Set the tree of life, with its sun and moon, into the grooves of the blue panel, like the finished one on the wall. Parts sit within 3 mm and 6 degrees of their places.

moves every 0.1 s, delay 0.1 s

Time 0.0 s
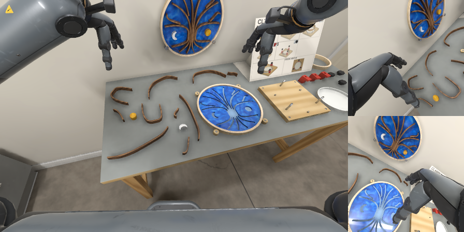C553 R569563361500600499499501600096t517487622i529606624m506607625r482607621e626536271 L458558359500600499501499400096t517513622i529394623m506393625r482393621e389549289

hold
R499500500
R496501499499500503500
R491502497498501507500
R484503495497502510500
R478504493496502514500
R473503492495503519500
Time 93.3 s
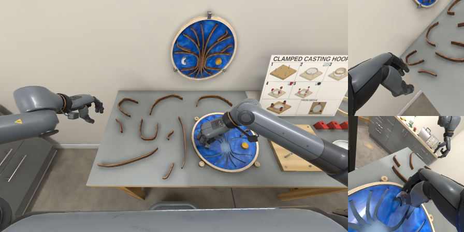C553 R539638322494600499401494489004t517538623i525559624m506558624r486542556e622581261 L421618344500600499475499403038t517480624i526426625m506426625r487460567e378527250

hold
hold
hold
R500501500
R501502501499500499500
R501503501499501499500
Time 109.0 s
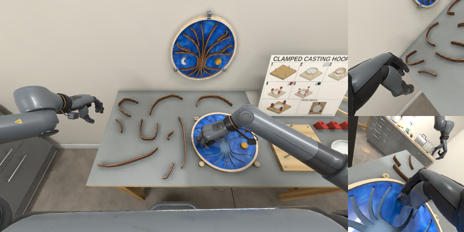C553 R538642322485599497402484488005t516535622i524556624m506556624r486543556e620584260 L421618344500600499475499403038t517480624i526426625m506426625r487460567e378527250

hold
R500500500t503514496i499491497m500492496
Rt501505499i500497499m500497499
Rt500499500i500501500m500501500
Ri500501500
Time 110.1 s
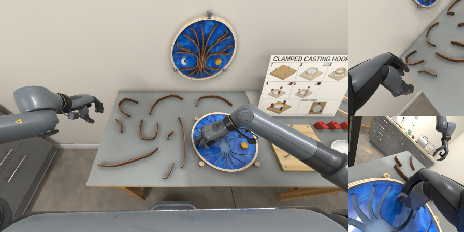C553 R538642322485599497402485487020t516528623i525564625m506564625r487542559e620584260 L421618344500600499475499403038t517480624i526426625m506426625r487460567e378527250

Ri500501500r500499505
Rr500500504
hold
R501500499
hold
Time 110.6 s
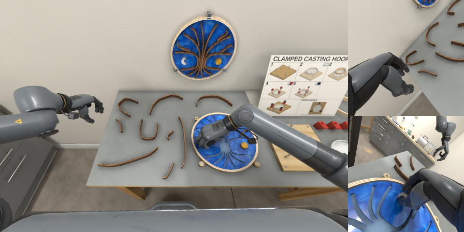C553 R539642322485599497402485487021t517528624i525566625m506566625r487540566e620584260 L421618344500600499475499403038t517480624i526426625m506426625r487460567e378527250

R501499500
hold
R500497500
R500494500
R500490500
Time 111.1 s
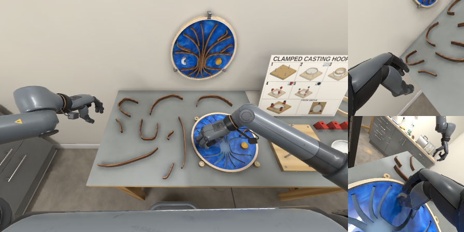C553 R539641322485599497402484487021t517528624i525566625m506566625r487540566e621584260 L421618344500600499475499403038t517480624i526426625m506426625r487460567e378527250

R500488500
R500489500
R500491500
R500494500
hold
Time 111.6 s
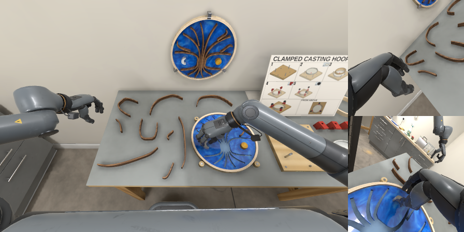C553 R539636322485599497402485487021t517528624i525566625m506566625r487540566e622581260 L421618344500600499475499403038t517480624i526426625m506426625r487460567e378527250

R500500500
hold
Rt500503500i500498500m500497500
R498498501500497500500t500504499m500498499
R495496501501493500500t500502500m500498500
R490496503502486499500i500498500
R486498504502480498500i500499500
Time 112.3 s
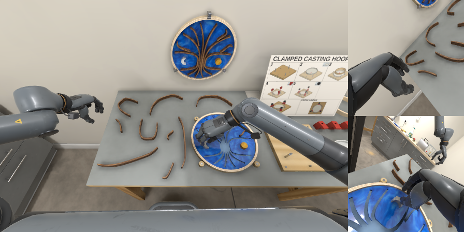C553 R537635323485599497403485479016t517531624i525564625m506563624r487540566e620583265 L421618345500600499475499403038t517480624i526426625m506426625r487460567e378527250

R481499505503474498500
R479499506503470498500
R478499506503468498500
R477499506503468498500
R477499506502468498500
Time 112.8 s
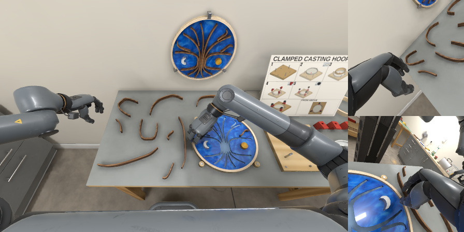C553 R527634326491599496428491431016t517531624i525563625m506563625r487540566e605587286 L421618344500600499475499403038t517480624i526426625m506426625r487460567e378527250

R477500506502468499500
R477500506502468499500
R477499506502468498500e463483536
R477499506501468498500e464470538
R477500506501468498500e462465535
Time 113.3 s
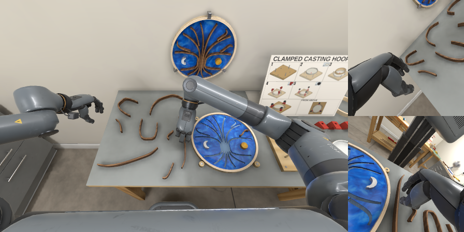C553 R515634329495600495476494403016t517531624i525563625m506563625r487540566e589583302 L421618344500600499475499403038t517480624i526426625m506426625r487460567e378527250

R477500506501468499500e458465530
R478499506500468499500e455466524
R478499506499468499500e451467519
R478499506499469499500e450469513
R480499505500473499500e456473507
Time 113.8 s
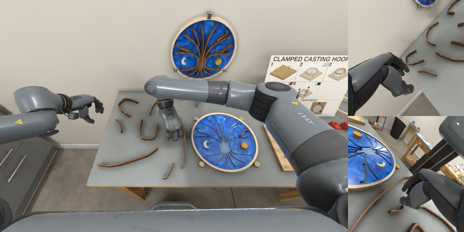C553 R502635332502600494542494410016t517531624i525563625m506563625r487540566e559561319 L421618344500600499475499403038t517480624i526426625m506426625r487460567e378527250

R484500504500478499500e464479502
R489500503500484500500e474485500
R493500501500489500500e484491499
R497500500e491496500
R499500500500499500500
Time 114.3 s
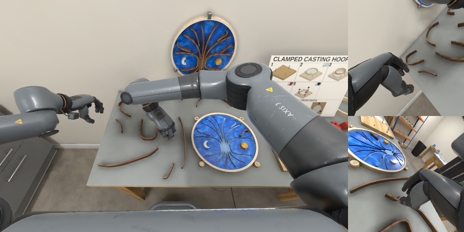C553 R496635334505600495569493428016t517531624i525563625m506563625r487540566e547554319 L421618345500600499475499403038t517480624i526426625m506426625r487460567e378527250

hold
hold
R502502502
R504504504
R507508507500500501500
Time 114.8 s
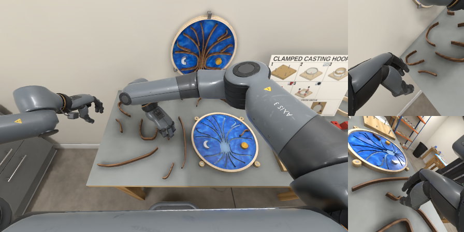C553 R496635335505600495570493429016t517531624i525563625m506563625r487540566e546554319 L421617345500600499475499403038t517480624i526426625m506426625r487460567e378527250

R509512510
R508514508
R505515505
R502513502
R500511500
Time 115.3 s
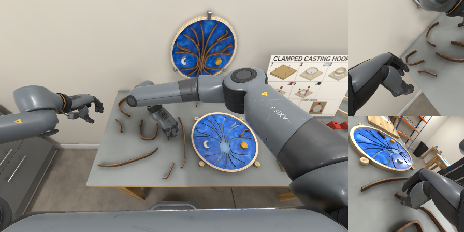C553 R499642339504600494570493429016t517531624i525563625m506563625r487540566e546558319 L421617344500600499475499403038t517480624i526426625m506426625r487460567e378527250

R500507500
R500504500
R500502500
hold
hold
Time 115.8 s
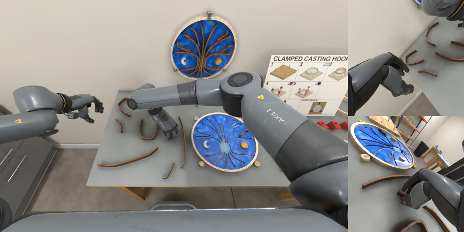C553 R499645339504600495570493429016t517531624i525563625m506563625r487540566e545560318 L421617344500600499475499403038t517480624i526426625m506426625r487460567e378527250

hold
Rt500506500i500495500m500495500
hold
Rt500506500i499494500m500494500
Rt500506500i499494500m500494500
Rt500506500i499494500m500494500
Rt501506498i500497499m500497499
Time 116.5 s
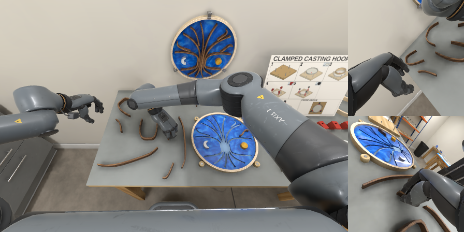C553 R499645339504600495570493429004t517536624i524557625m506557625r487540566e545560318 L421617344500600499475499403038t517480624i526426625m506426625r487460567e378527250

R500501500t502517493i499492496m500493495r500500498
Rt504528487i499487494m500488493r500500497
Rt504530485i499485493m500487492
Rt504529486i499484493m500486493r500500497
Rr500500497
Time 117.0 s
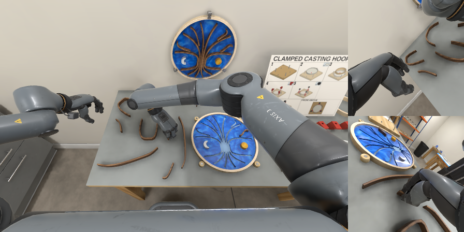C553 R499645339504600495570493429000t517539623i524556625m506555624r487540564e545560318 L421617344500600499475499403038t517480624i526426625m506426625r487460567e378527250

hold
Rr500500497
R500498500
R500493500
R501488500m500486492r500501498
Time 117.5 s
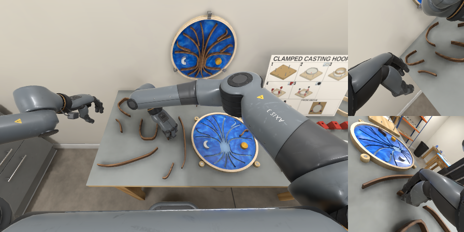C553 R499645339504600495570493429000t517539623i524556625m506555625r487540560e545560318 L421617344500600499475499403038t517480624i526426625m506426625r487460567e378527250

R501484499e504488503
R503480500500503500500
R507477501500508500500i499483493r500501499
R515481502501516500500
R523488504502525499500
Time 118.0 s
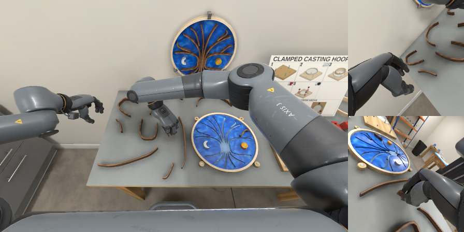C553 R502634339504600495563494423000t517539623i524556625m506555624r487542557e554553320 L421618344500600499475499403038t517480624i526426625m506426625r487460567e378527250

R527495504501530499500e535494501
R528499504501531500500e537495499
R528500504502532500500e540494496
R528500504502532500500
R528500504501532500500
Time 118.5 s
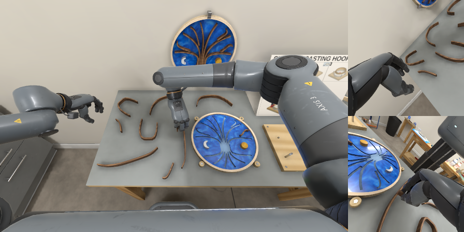C553 R516632341503600497510497401000t516539623i524556625m506555624r487542557e575550318 L421618344500600499475499403038t517480624i526426625m506426625r487460567e378527250

R528500504501532501500
R528500505501531501500e540492485
R528500504501531501500e538490483
R528499504501532500500
R528500504501532500500
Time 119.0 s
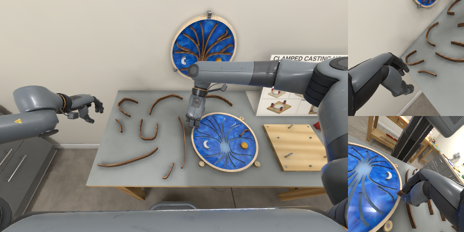C553 R530632343501600498456499410000t516539623i524556625m506555624r487542557e593547312 L421617344500600499475499403038t517480624i526426625m506426625r487460567e378527250

R528500504501531501500
R528500504501531502500e531490474
R528500504501532501500
R528500504501532501500
R527500504501531502500
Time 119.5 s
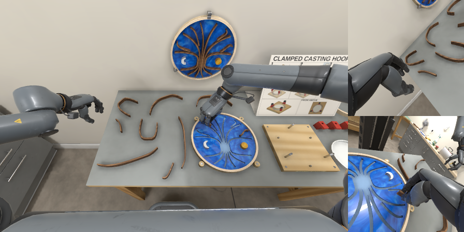C553 R545632346499600500412499452000t516539623i524556625m506555624r487542557e611543298 L421617344500600499475499403038t517480624i526426625m506426625r487460567e378527250

R527500504501531502500e520489472
R528500504500532501500e517487473
R528500504500532502500e515488473
R528500504500532502500
R528500504500531502500
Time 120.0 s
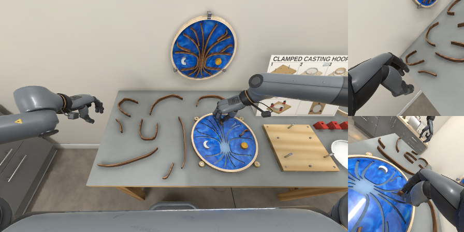C553 R560633348497600502401497512000t516539623i524556625m506555624r487542557e621537282 L421618344500600499475499403038t517480624i526426625m506426625r487460567e378527250

R528501504500531502500
R528502504500532501500
R523504504500527501500
R516509503500519502500e500494496
R512513502500514501500e499498501
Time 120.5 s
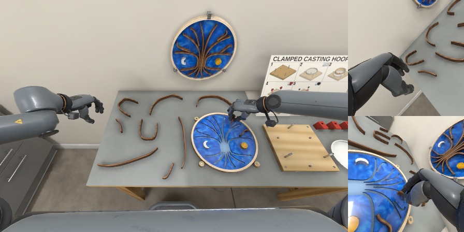C553 R575634351495600504424494564000t516539623i524556625m506555624r487542557e625532271 L421618345500600499475499403038t517480624i526426625m506426625r487460567e378527250

R509513502500510500500e501504500
R504514500500505501500
R502511499
R501504500501501500500
hold
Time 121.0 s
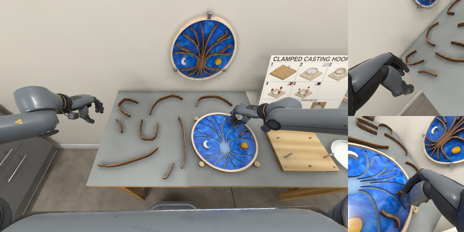C553 R579640351494600504435493575000t516539623i524556625m506555624r487542557e625534272 L421618344500600499475499403038t517480624i526426625m506426625r487460567e378527250

hold
hold
hold
R500501500
R500502500
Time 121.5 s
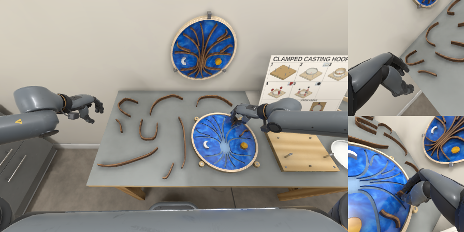C553 R579641351494600505435493576000t516539623i524556625m506555624r487542557e626535271 L421618344500600499475499403038t517480624i526426625m506426625r487460567e378527250

R501504499499500500500
R500504499
R500504500
R500505500
R500504500
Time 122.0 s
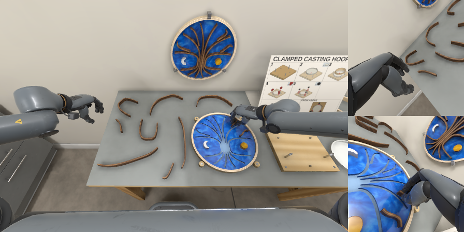C553 R579642351494600504435493576000t517539623i524556625m506555624r487542557e626536272 L421618344500600499475499403038t517480624i526426625m506426625r487460567e378527250

R500500500
Rt505528487i499483492m500487494r500501499
hold
hold
hold
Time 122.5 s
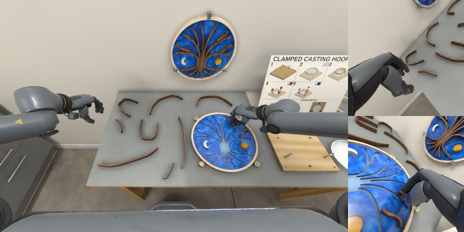C553 R579642351494600504435493576000t517539623i524555625m506555624r486543556e626536272 L421618344500600499475499403038t517480624i526426625m506426625r487460567e378527250

hold
hold
hold
R499500500499500501500
R499501500
R499502500e500502501
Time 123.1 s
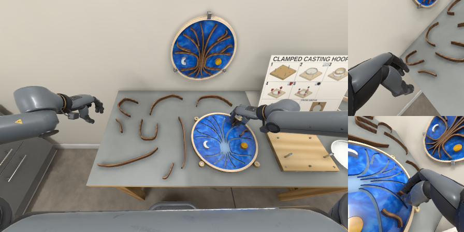C553 R579642351494600503435493576000t517539623i524555625m506554624r486543556e626535272 L421618345500600499475499403038t517480624i526426625m506426625r487460567e378527250

R500504500e500504501
R500505500e500503502
R500505501e500504502
R500500501e499498501
Re499497501
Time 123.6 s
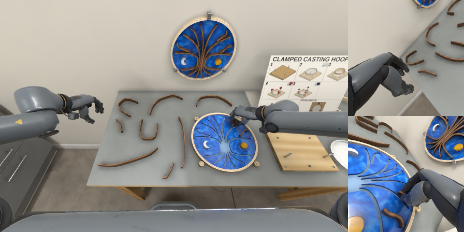C553 R579643351494600503435493576000t517538624i524555624m506554624r486543556e626536273 L421618345500600499475499403038t517480624i526426625m506426625r487460567e378527251

hold
hold
hold
hold
Rt502515495i499492497m500494498
Rt500501500i500499500m500499500
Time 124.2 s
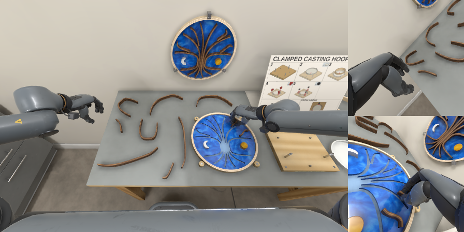C553 R579643351494600503435493576000t517538624i524555624m506554624r486543556e625535273 L421618345500600499475499403038t517480624i526426625m506426625r487460567e378527250

Rt500499500i500501500m500501500
Rt500499500i500502500m500502500
Rt500499499i500502499m500503499
Rt500499500i500503500m500503500
Rt500495499i501506500m500506500r500498504
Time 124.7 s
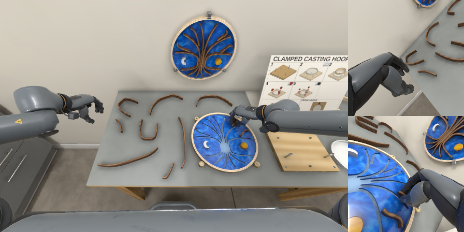C553 R579643351493600503435493576006t517535624i524557624m506557624r486543556e625535273 L421618344500600499475499403038t517480624i526426625m506426625r487460567e378527250

Rt500496500i500505501r500497506
Ri500503500r500498507
Rr500499506
Rr500500504
Rm500501500r500500503
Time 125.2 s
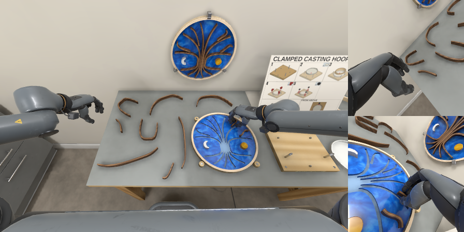C553 R579643351493600503435493576015t517531624i525563625m506562624r487540565e625535273 L421618344500600499475499403038t517480624i526426625m506426625r487460567e378527250

R500499500
R500499499
R500499498
hold
R500498499
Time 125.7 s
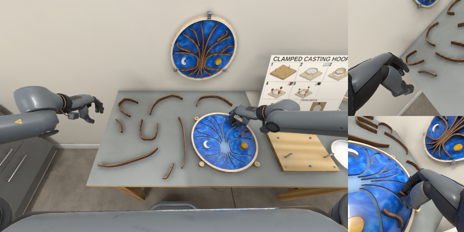C553 R579643350493600503435493576016t517530624i525563625m506563624r487540567e626535272 L421618344500600499475499403038t517480624i526426625m506426625r487460567e378527250

R500495499
R500492500
R500489500
R500488500
R500490500
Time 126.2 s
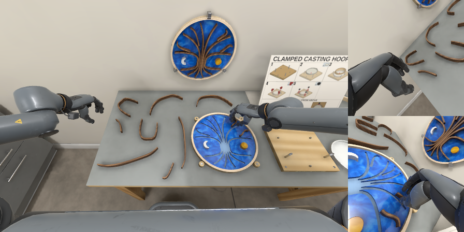C553 R579638350494600503435493576016t517530624i525563625m506563624r487540567e626533270 L421618344500600499475499403038t517480624i526426625m506426625r487460567e378527250

R500493500
R500496500
hold
hold
R495498499500496500500 L498500495
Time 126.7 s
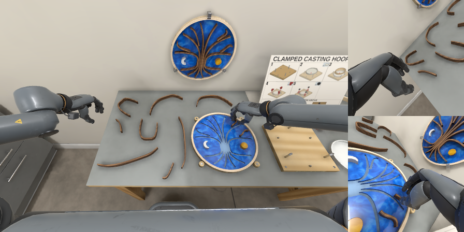C553 R579636350494600503435493576016t517530624i525563625m506563624r487540567e626532269 L421618344500600499475499403038t517480624i526426625m506426625r487460567e378527250

R489497496500492499500 L496500489
R481497492500487499500 L492500481
R472497489500481499500 L489500473
R465498486500476499500 L488500470
R462500485500473499500 L489500472
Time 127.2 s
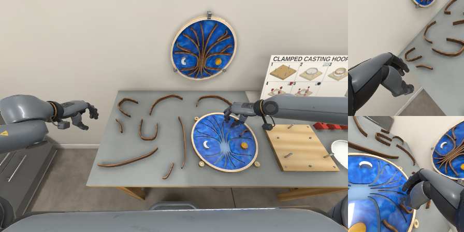C553 R569635347494600502419494558016t517530624i525563625m506563624r487540567e625532271 L417618335500600499475499403038t517480624i526426625m506426625r487460567e379524242

R461500486500472499500 L492501480
R461500486500472499500e491505522 L495501489
R461500486500473499500 L497501495
R461500486500473499500
R460500485499472499500
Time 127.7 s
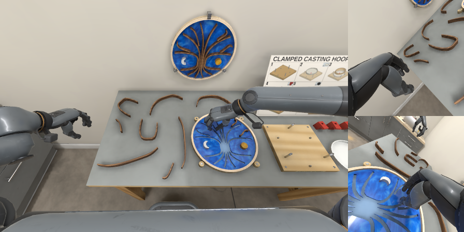C553 R545635337496600500400496503016t517530624i525563625m506563624r487540567e620538285 L414618327500600499475499403038t517480624i526426625m506426625r487460567e382519234

R461500485499473499500
R461500485500473499500e478508529
R461500486500472500500
R461499486499473500500
R461499485499473500500
